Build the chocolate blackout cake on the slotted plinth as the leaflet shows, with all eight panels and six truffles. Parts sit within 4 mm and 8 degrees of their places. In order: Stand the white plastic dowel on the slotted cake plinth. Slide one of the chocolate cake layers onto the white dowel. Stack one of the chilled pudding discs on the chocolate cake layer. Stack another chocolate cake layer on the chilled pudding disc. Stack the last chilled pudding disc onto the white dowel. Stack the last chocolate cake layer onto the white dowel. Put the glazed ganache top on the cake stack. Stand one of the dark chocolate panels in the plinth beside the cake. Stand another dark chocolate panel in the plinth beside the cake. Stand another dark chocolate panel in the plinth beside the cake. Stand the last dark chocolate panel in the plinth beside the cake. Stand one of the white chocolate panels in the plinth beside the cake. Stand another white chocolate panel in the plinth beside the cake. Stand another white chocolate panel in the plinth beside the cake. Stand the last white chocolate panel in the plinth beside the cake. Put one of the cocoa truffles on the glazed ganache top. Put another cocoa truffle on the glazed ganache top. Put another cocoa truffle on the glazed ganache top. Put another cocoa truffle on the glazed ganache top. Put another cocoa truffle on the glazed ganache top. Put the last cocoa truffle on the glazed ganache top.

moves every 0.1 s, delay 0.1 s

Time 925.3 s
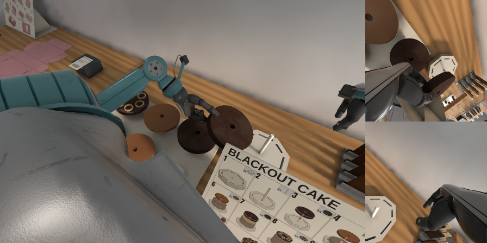C552 R596586319501600501552499585017t515525625i515570626m507543575e600547227 L531604338585504447504400498009t515467624i515431625m506455563e433592322 E552552

L553492508499512499500e560499530
L552492508500512499500e561495525
L546495506500511499500
L539498505500509499500
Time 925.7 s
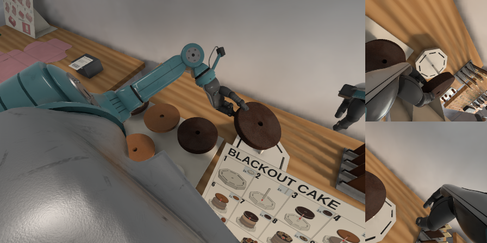C552 R596586319501600501552499585017t515525625i515570626m507543575e600547227 L550601341575503434502400498009t515467624i515431625m506455563e458590332 E552552

L529505502500506499500
L520512499500503499500
L511517497
L506517496
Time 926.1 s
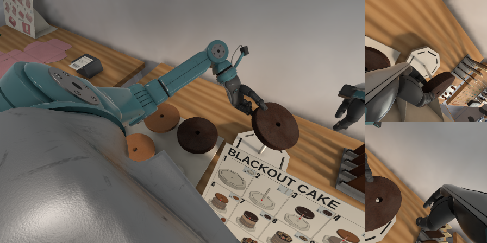C552 R596586319501600501552499585017t515525625i515570626m507543575e600547227 L561606341569502427501400498009t515467624i515431625m506455563e469590333 E552552

L503512497
hold
hold
hold
